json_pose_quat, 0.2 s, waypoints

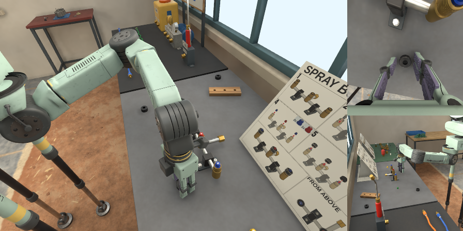R 618 -218 823, 0 0 -100, 34 -94 0, 42. Base. Camera 575 -465 1313, 12 73 -68, 97 -23 -8
{"arm": {"position": [0.618, -0.218, 0.823], "rotation": [0.001, 0.985, 0.173, -0.002], "gripper": 0.042}, "base": [0.000, 0.000, 0.000]}

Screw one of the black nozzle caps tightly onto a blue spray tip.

{"arm": {"position": [0.618, -0.218, 0.821]}}
